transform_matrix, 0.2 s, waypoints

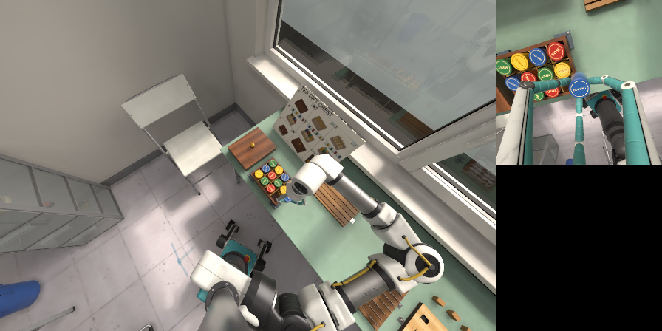R 470 -69 124, 0 -1 -100, -93 -37 0, 38, tips 0 -25 199, 22 13 199, -22 13 199. Base. Camera 259 21 907, 31 18 -93, 49 -87 -1
matrix: 0.366 -0.931 -0.002 0.470 -0.930 -0.366 -0.007 -0.069 0.006 0.004 -1.000 0.124; gripper: 0.038; thumb: 0.000 -0.025 0.199; index: 0.022 0.013 0.199; middle: -0.022 0.013 0.199
base: 0.000 0.000 0.000

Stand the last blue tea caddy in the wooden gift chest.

matrix: 0.367 -0.930 0.000 0.469 -0.930 -0.367 0.000 -0.029 0.000 0.000 -1.000 0.116; gripper: 0.023; thumb: 0.000 -0.008 0.194; index: 0.000 0.000 0.191; middle: 0.000 -0.001 0.191
